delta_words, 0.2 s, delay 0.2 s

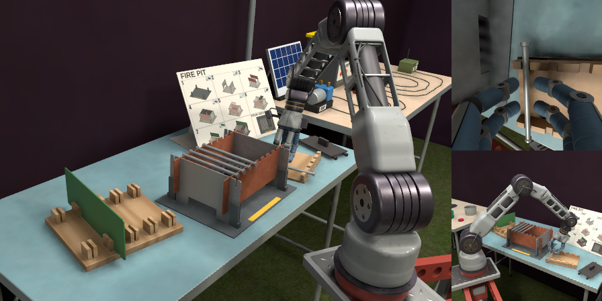R 221 624 1317, -15 94 -31, 41 34 85, 18, tips 18 -17 147, 18 17 147, -18 17 147, -18 -17 147. Base. Camera 681, 3 42 91, 100 -6 0

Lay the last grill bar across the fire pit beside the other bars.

R left 3 down 22 near 7 open 1t500500500i500501500m500500500r500500500 B500500500
